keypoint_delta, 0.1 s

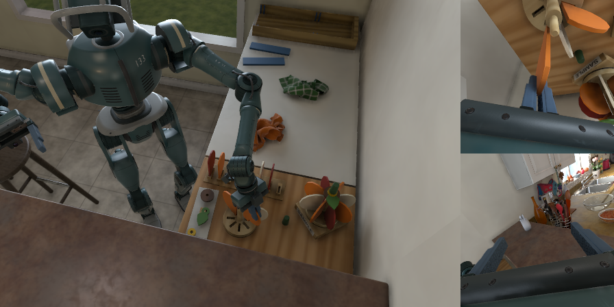R -486 601 409, 58 9 -81, -81 15 -56, 110. L 81 976 449, 25 92 -31, 77 0 64, 5. Base. Camera 1967, 0 81 58, 100 0 0

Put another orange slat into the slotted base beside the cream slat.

R500500500 L500530501496500495504500501 B500500500
